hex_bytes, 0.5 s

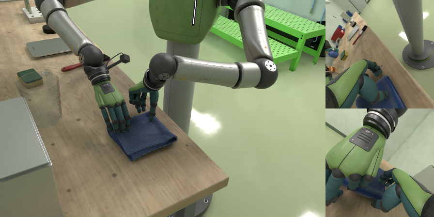R -101 576 729, 18 97 -15, 48 -22 -85, 53, tips 15 12 124, 21 81 126, 4 80 125, -13 81 122, -29 80 110. L -27 580 795, -3 99 -16, 50 -12 -86, 53, tips 15 -12 124, 24 -81 126, 7 -79 125, -10 -40 65, -22 -40 57. Camera 1511, 3 58 82, 100 -5 0

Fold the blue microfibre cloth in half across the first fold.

8328535AF81C7E581D68E8008118088008008008008008007F88177F780F8337FC7BF8655AE8148127C969D8007E87FF80880C80A8008008008008008007FE7FE81D
